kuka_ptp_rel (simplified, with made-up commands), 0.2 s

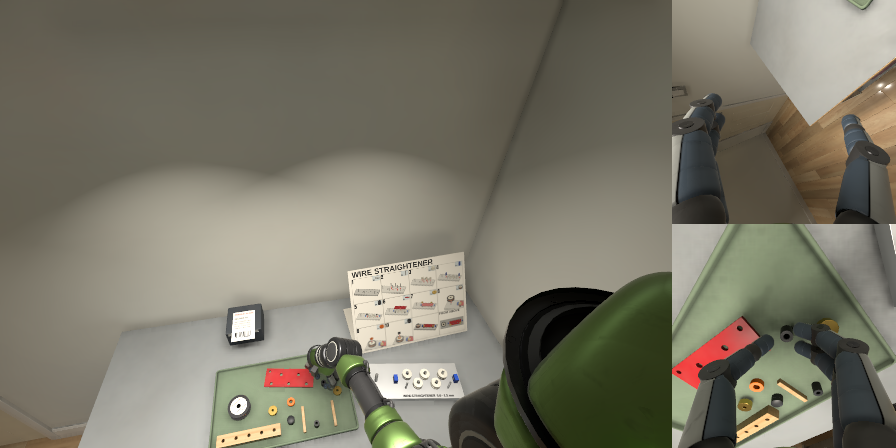R joints 8 4 71 33 -46 124, 519 -241 838, 0 0 -100, -87 -50 0, 21, tips 0 -20 145, 12 19 147, -12 19 147. L joints 10 -25 138 0 -105 0, 401 277 1104, 73 12 -67, -66 -12 -74, 126, tips 0 75 145, 12 -74 147, -12 -74 147. Torso joints 821. Base. Camera 106 -44 1838, 67 -39 -63, -51 -86 0

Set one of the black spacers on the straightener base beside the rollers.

R: PTP_REL {A1 -0.06, A2 0.58, A3 -2.06, A4 0.86, A5 1.27, A6 -1.17}
R: GRIP(20.9)
L: PTP_REL {A1 0.03, A2 -0.08, A3 0.07, A4 0.01, A5 0.04, A6 -0.03}
